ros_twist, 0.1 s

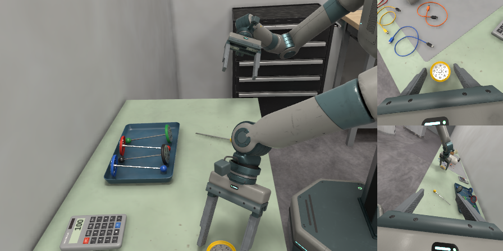R 553 85 188, 5 90 -44, 94 11 33, 105. L 561 721 19, 23 48 -85, 90 -44 0, 88. Camera 508 1147 609, 20 -83 -52, -98 -19 -7

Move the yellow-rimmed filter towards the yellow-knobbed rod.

right_twist: {linear: {x: 0.000, y: 0.000, z: 0.000}, angular: {x: 0.00, y: 0.00, z: 0.00}}
right_gripper: {position: 0.105}
left_twist: {linear: {x: 0.004, y: 0.000, z: -0.001}, angular: {x: 0.00, y: 0.01, z: 0.04}}
left_gripper: {position: 0.048}
